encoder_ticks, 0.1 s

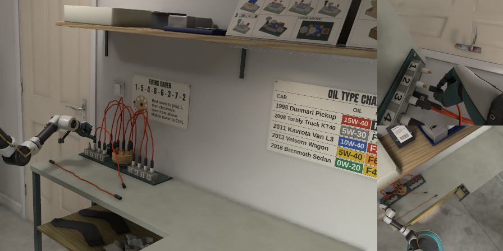R joints 33 7 86 7 -51 -68, 686 -323 919, 62 -57 -54, 68 73 0, 4, tips 15 32 124, 16 57 126, 6 45 62, -10 43 55, -22 42 50. Torso joints 316. Base. Camera -1203 -1607 1595, 90 35 -25, 37 -93 6
2425,2132,3025,2126,1465,1270,4,15,32,124,16,57,126,6,45,62,-10,43,55,-22,42,50,316,0,0,2048

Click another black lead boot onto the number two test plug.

2424,2131,3025,2125,1464,1269,0,16,49,119,19,40,119,6,45,62,-11,44,56,-22,42,50,316,0,0,2048
